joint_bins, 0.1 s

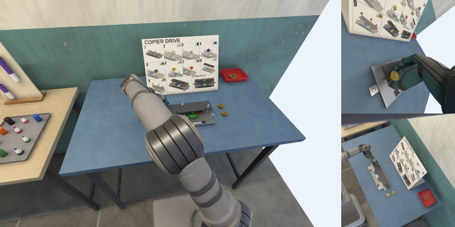R joints -54 30 -36 85 -21 68 93, 516 120 75, 0 0 -100, 46 -89 0, 29, tips 12 18 105, 21 61 105, 5 60 105. Torso joints 440. Base. Head -9 47. Camera 18 147 573, 68 -11 -73, -16 -99 0

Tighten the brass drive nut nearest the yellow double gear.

136 114 134 143 126 101 91 104 128 128 128 128 128 128 129 127 128 128 128 128 128 128 128
